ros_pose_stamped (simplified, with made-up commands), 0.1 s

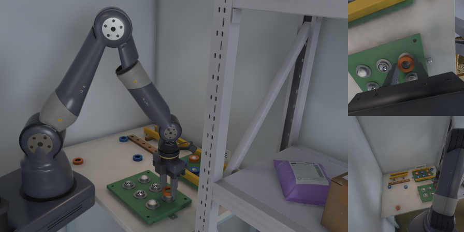R 314 -272 858, 5 -1 -100, -31 -95 0, 40. Base. Camera -501 -753 1481, 81 47 -36, 52 -85 5
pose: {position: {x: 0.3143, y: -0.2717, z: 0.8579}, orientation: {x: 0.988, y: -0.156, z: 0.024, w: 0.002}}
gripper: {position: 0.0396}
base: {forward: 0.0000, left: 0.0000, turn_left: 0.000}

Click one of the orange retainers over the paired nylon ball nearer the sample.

pose: {position: {x: 0.3115, y: -0.2715, z: 0.8505}, orientation: {x: 0.986, y: -0.155, z: 0.060, w: 0.011}}
gripper: {position: 0.0300}
base: {forward: -0.0002, left: 0.0001, turn_left: 0.000}
